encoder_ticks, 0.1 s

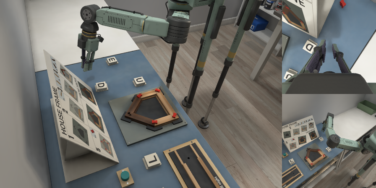R joints -60 108 86 104 -92 -84 -71, 771 78 97, 27 12 -95, 42 -91 0, 20. Torso joints 591. Base. Camera 895 918 755, -32 -62 -72, -91 42 4
1364,3277,3022,3236,998,1096,1244,20,591,0,0,2048

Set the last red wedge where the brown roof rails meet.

1442,3286,3065,3136,1015,1085,1164,20,592,0,0,2048
